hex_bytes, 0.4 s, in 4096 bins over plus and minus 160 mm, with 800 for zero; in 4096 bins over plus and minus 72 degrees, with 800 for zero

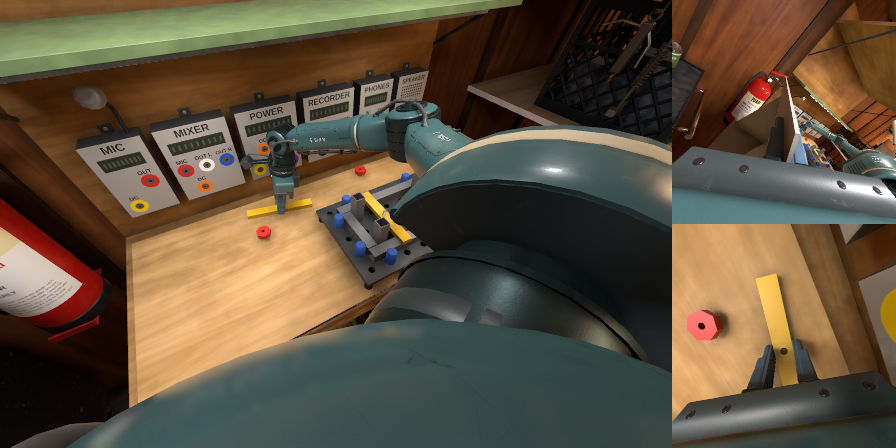R -160 523 537, -19 98 -5, -28 0 96, 25. L -554 143 -309, -6 1 100, 87 -48 6, 3. Base. Head -49 48. Camera 551, 0 74 67, 100 0 0

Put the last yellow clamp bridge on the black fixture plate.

7EB7F87307FD7FF80FFF9800800800800800800FED800800800800800
